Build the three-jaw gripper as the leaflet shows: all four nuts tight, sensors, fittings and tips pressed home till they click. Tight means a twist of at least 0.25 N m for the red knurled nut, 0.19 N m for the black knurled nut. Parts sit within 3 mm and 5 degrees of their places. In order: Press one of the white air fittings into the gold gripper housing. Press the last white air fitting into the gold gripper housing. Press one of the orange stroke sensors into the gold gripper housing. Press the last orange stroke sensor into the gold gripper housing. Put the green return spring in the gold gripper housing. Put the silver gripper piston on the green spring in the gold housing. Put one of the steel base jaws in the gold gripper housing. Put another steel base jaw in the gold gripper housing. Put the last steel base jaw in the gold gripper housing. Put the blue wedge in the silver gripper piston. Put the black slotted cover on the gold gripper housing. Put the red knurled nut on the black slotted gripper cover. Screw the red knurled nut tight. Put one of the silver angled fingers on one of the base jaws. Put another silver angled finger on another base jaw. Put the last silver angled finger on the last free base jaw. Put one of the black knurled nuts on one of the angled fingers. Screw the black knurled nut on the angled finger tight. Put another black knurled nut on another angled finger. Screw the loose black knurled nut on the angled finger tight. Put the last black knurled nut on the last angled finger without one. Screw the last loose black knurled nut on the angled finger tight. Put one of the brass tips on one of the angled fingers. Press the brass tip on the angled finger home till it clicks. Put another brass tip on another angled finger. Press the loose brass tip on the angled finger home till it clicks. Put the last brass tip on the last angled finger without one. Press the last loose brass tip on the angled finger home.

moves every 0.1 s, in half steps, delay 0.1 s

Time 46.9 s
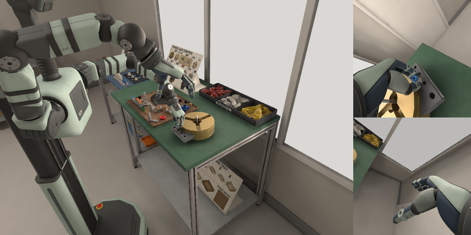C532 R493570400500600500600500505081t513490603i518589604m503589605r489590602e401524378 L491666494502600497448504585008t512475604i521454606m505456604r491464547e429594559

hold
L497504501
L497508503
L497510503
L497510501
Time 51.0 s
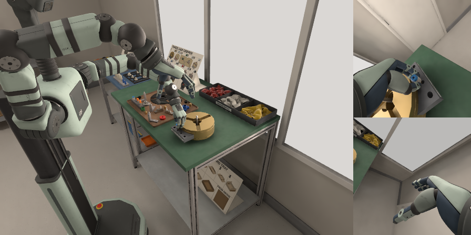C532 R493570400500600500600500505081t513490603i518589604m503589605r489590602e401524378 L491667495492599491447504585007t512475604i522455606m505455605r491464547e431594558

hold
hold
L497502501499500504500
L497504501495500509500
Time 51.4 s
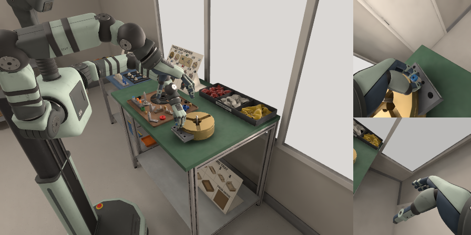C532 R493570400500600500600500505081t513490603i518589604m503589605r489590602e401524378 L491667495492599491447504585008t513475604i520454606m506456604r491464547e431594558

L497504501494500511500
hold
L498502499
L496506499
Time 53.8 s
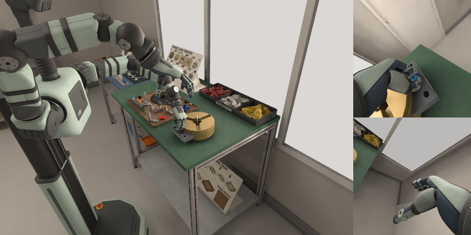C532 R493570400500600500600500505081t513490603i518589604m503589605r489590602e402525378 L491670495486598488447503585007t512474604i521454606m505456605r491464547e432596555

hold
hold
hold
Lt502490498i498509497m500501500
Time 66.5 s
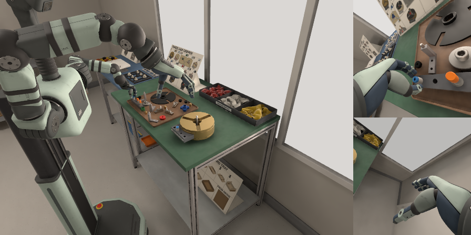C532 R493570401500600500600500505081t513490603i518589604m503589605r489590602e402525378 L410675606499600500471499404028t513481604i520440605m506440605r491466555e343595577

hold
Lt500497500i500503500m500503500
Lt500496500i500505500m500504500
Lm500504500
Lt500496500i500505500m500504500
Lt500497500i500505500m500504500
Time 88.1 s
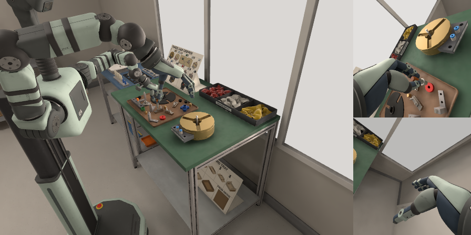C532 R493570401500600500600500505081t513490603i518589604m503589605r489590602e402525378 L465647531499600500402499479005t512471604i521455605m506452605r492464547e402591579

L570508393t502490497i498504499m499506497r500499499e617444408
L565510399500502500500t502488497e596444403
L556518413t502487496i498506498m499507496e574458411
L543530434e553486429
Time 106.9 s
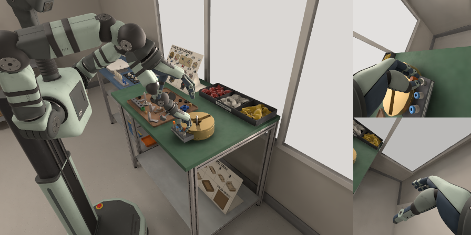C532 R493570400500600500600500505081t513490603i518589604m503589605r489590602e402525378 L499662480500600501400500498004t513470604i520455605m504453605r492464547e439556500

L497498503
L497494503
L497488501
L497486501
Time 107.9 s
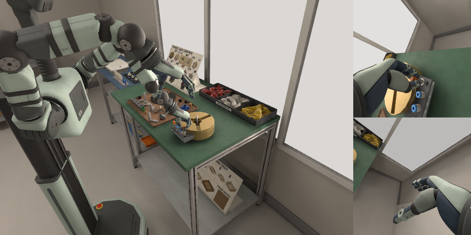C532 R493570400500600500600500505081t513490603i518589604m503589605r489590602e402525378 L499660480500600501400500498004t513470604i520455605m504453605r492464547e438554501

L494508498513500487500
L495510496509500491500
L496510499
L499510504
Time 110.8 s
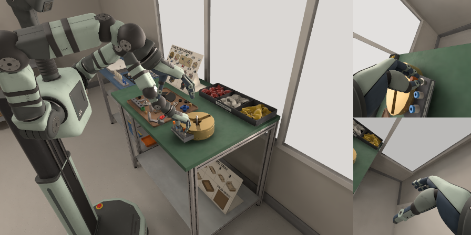C532 R493570400500600500600500505081t513490603i518589604m503589605r489590602e402525378 L499662480507599508400507498004t512470604i520455605m504452605r492464547e439557497

L497510501e508514509
L497510501e507514504
L497510501
L497508501
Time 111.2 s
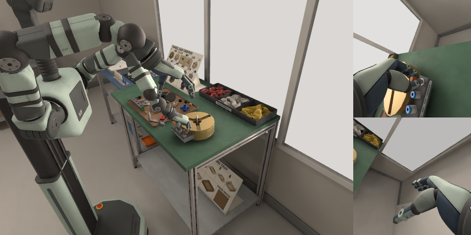C532 R493570400500600500600500505081t513490603i518589604m503589605r489590602e402525378 L499665480507599508400507499004t512470604i520455605m504452605r492464547e440560498

L497512501
L497514501
L499500502t501487495
hold
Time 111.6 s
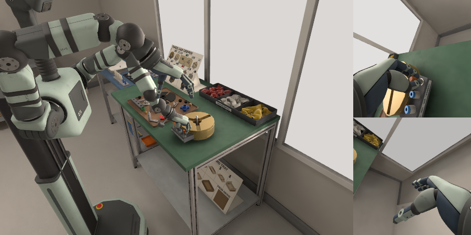C532 R493570400500600500600500505081t513490603i518589604m503589605r489590602e402525378 L499666480508599508400508498003t512470604i520456605m504453605r492464547e441561498

hold
L497500501
hold
hold
L497498501
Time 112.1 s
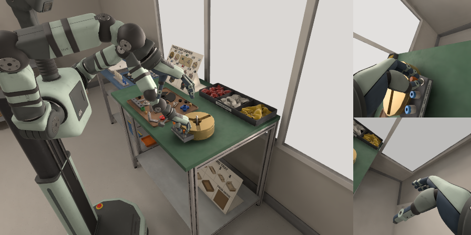C532 R493570400500600500600500505081t513490603i518589604m503589605r489590602e402525378 L499665480507599508400507498003t512471604i520456605m504453605r492464547e440560498

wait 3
Lt501490497i499503499m500506497
Lt500496499i500501500m500502499
Lt500501500i500499500m500499500
hold
Lt500501500m500499500
Lt500501500i500499500
Lt500503500i500497500m500497500
Lt500507500i501490500m500492500r500501502
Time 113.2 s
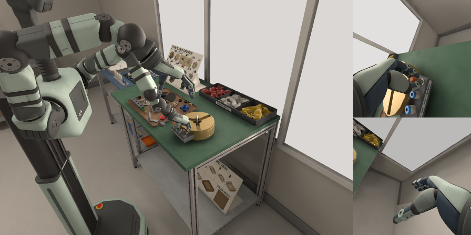C532 R493570400500600500600500505081t513490603i518589604m503589605r489590602e402525378 L499665480507599508400507498008t512473604i520454605m504451605r492464547e440560498

Lt500510500i500486500m500487499r500501504
Lt500511500i500485500m501487500r500501504
Lt500510500i499488500m501490500r500501505
Lt500506500r500501505
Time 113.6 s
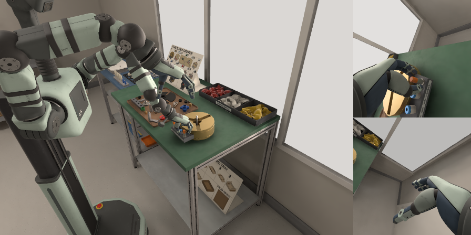C532 R493570400500600500600500505081t513490603i518589604m503589605r489590602e402525378 L499665480507599508400507499032t512483604i520440605m505438605r492465550e440560498

Lt500502500
Lr500500503
L497498501
L497496501r500500501
L497492501
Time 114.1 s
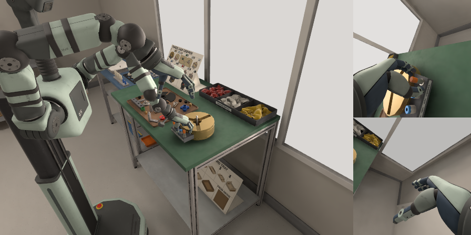C532 R493570400500600500600500505081t513490603i518589604m503589605r489590602e401525378 L499665480507599508400507499040t512487604i520435605m505434605r492466555e440560498

L497484501
L497478501
L497472501
L496466505
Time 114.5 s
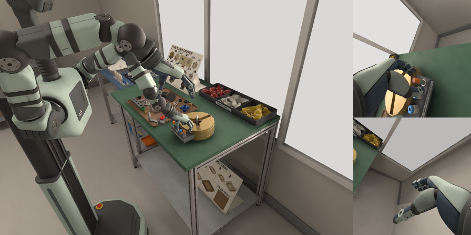C532 R493570400500600500600500505081t513490603i518589604m503589605r489590602e401525378 L499663480507599508400507499040t512487604i520435605m505434605r492466556e439558498

L489460513
L481458525
L465466549499500502500
L450478574
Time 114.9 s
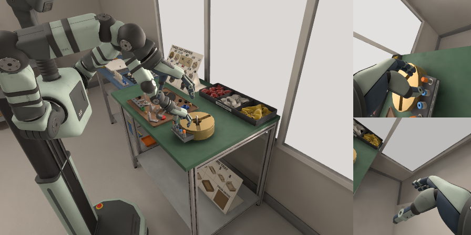C532 R493570400500600500600500505081t513490603i518589604m503589605r489590602e402525378 L497655483507599507400508498040t512487604i520435605m505434605r492466556e436551501

L438486591497498501500
L430490601497498503500
L425492606
L425494604497500503500
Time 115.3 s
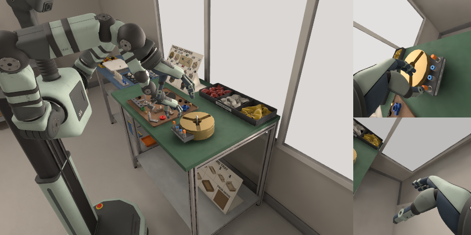C532 R493570400500600500600500505081t513490603i518589604m503589605r489590602e402525378 L482651504505600506400505497040t512487604i520435605m505434605r492466556e428541521

L428500602
L427504604499498502500
L427506604499498504500
L425508604497498503500
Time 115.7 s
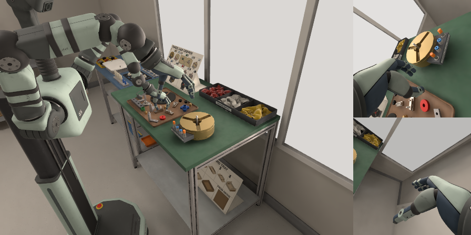C532 R493570400500600500600500505081t513490603i518589604m503589605r489590602e402525378 L468651523504600505400504497040t512487604i520435605m505434605r492466556e419539539

L425510606
L425512604499500502500e399520582
L424516601499500504500e434502535
L427518600499500504500e476492503
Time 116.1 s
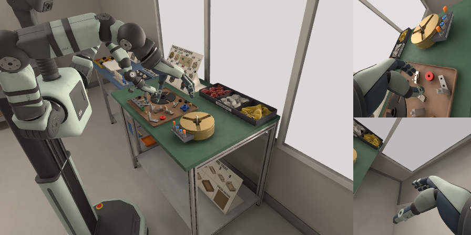C532 R493570401500600500600500505081t513490603i518589604m503589605r489590602e402525378 L451654546502600502400502496040t512487604i520435605m505434605r492466556e397544563

L430520597499498504500e508498494
L436528590e529514501
L452542568e531540521
L465556549e513556538
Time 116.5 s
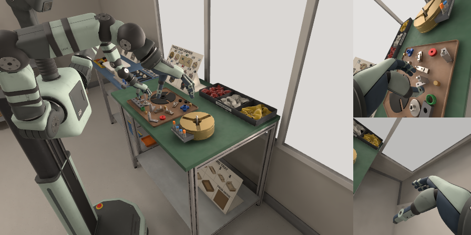C532 R493570400500600500600500505081t513490603i518589604m503589605r489590602e402525378 L436658566500600501400500495040t512487604i520435605m505434605r492466556e396544563

L478558528
L488550511
L495532503500500500500
L497518497
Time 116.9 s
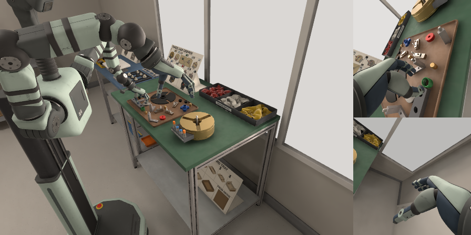C532 R493570401500600500600500505081t513490603i518589604m503589605r489590602e402525378 L431672574499600500400499495040t512487604i520435605m505434605r492466556e397557572

L499508496
hold
L498498499
hold
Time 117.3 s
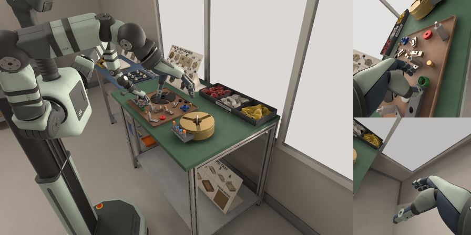C532 R493570400500600500600500505081t513490603i518589604m503589605r489590602e402525378 L431674574499600500400499495040t512487604i520435605m505434605r492466556e397559573

hold
hold
L499498496
hold
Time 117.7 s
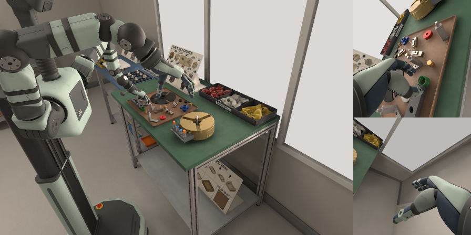C532 R493570401500600500600500505081t513490603i518589604m503589605r489590602e402525378 L431673574499600500400499495040t512487604i520435605m505434605r492466556e397558573

L499498496
hold
hold
hold
L496504499
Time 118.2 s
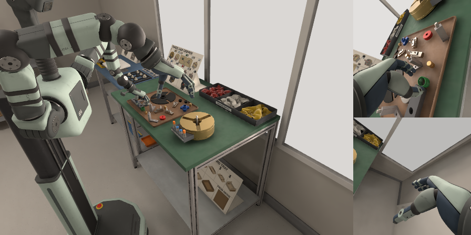C532 R493570401500600500600500505081t513490603i518589604m503589605r489590602e402525378 L431673573499600500400499495040t512487604i520435605m505434605r492466556e397558573

L496512499500498500500
L497520497
L497524497499500502500
L498522499
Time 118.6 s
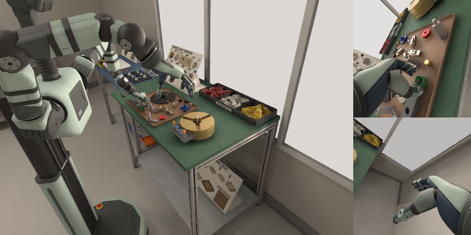C532 R493570401500600500600500505081t513490603i518589604m503589605r489590602e402525378 L431677573499600500400499494040t512487604i520435605m505434605r492466556e396561574

L498514499
L499506497
hold
hold
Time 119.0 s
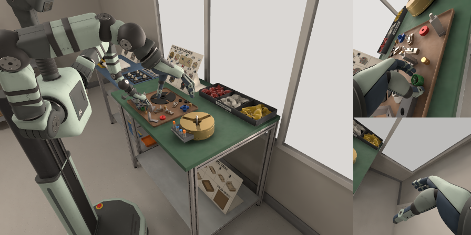C532 R493570401500600500600500505081t513490603i518589604m503589605r489590602e402525378 L431680573498600500400498494040t512487604i520435605m505434605r492466556e396564576

hold
Lt501497500i500503500m500503500
Lt501495500i500504500m500505500
Li500504500
Lt500496500i500504500m500505500
Lt500496500i500503500m500505500
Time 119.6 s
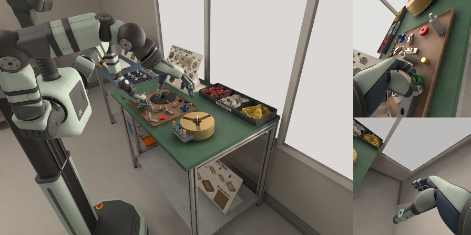C532 R493570401500600500600500505081t513490603i518589604m503589605r489590602e402525378 L431680573498600500400498494032t513483604i520438605m505438605r492466556e396564576

Li500503500
Lt500497500i500503500m500505500
Lt500496500i500503500m500505500
Li500503500m500505500
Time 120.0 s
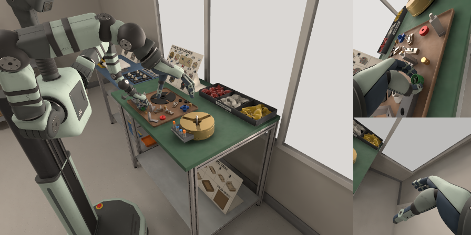C532 R493570401500600500600500505081t513490603i518589604m503589605r489590602e402525378 L431680573498600500400498494025t513480604i520442605m505443605r492466556e396564576

Lt500501500i500503501m500499500
Li500503501
Li500504500
Lt500496499i500501499m500503499
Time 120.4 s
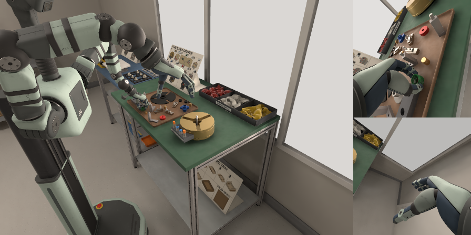C532 R493570401500600500600500505081t513490603i518589604m503589605r489590602e402525378 L431680573498600500400498494024t513481605i520445606m505444605r492466556e396564576

Lt500491499i500502499m500505499r500500498
Lt500492499m500504499
Lr500500497
Lt500493498i499503499m500504498
Lt500492498i499504499m500505498r500500498
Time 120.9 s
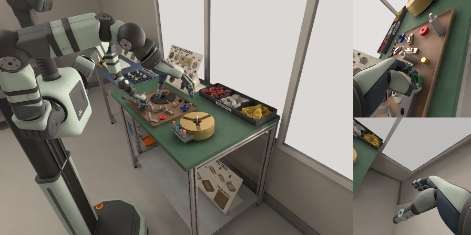C532 R493570401500600500600500505081t513490603i518589604m503589605r489590602e402525378 L431680573498600500400498494021t513479605i520445605m505445605r492466553e396564576

Lr500500498
Lr500500498
Lt501491498r500500498
Lr500500498
Lr500500498
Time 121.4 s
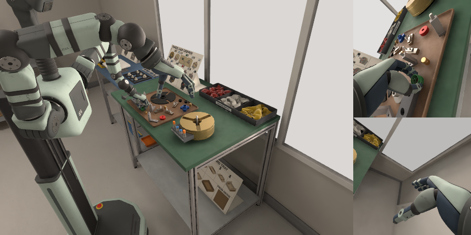C532 R493570401500600500600500505081t513490603i518589604m503589605r489590602e402525378 L431680573498600500400498494020t513478604i520446605m505445605r492466550e396564576

L498496499r500499498
L498492499t500490498m500505498
L499486497r500499499
L499480497i499504499m500506498r500499499
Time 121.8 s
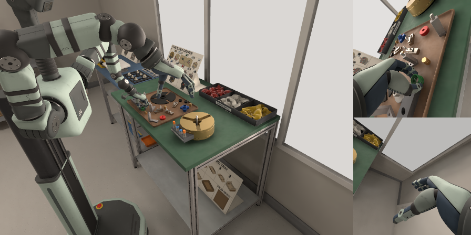C532 R493570401500600500600500505081t513490603i518589604m503589605r489590602e402525378 L431679573498600500400498494020t513478604i520445605m506445605r492465548e396564575

L499474497
L497468497
L499458496t501489497i500505499m499506498
L505444491
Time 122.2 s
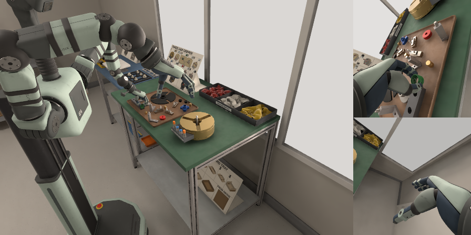C532 R493570401500600500600500505081t513490603i518589604m503589605r489590602e402525378 L431673573498600500400498494020t513478605i519445605m506445605r492464547e397559573

L515428486
L534424469
L557432449
L577446433500502500500
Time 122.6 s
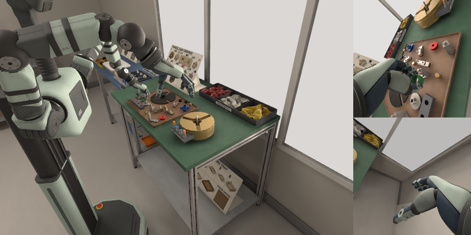C532 R493570401500600500600500505081t513490603i518589604m503589605r489590602e402525378 L437658568499600500400499494020t513478604i520446605m505445605r492464547e400546563

L590464425
L596474422
L596478420
L594478420501502498500
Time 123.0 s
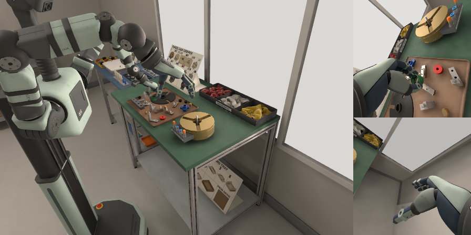C532 R493570401500600500600500505081t513490603i518589604m503589605r489590602e402525378 L460650551499600500400499495020t513478604i520446605m505445605r492464547e414537542

L594480422
L594482420
L597486418
L596488422
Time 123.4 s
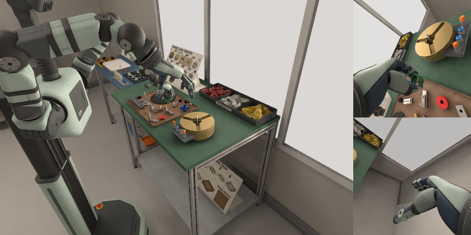C532 R493570400500600500600500505081t513490603i518589604m503589605r489590602e402525378 L479647536499600501400499496020t513478604i520446605m505445605r492464547e422537528

L598490421498502499500
L595492424
L589494429501502498500
L582496432
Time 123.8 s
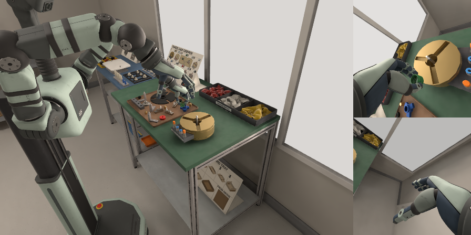C532 R493570400500600500600500505081t513490603i518589604m503589605r489590602e402525378 L501645519499600500400499497020t513478604i520446605m505445605r492464547e430542515

L571500439
L553512456
L532528475
L515532488
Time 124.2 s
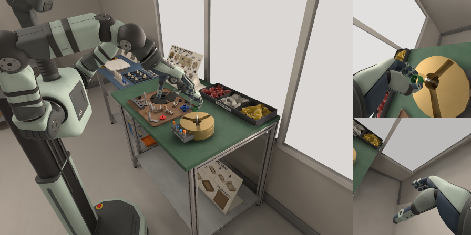C532 R493570400500600500600500505081t513490603i518589604m503589605r489590602e401525378 L516647507500600501400500497020t513478604i520446605m505445605r492464547e436551507

L503524497
L497512501
hold
L497500501
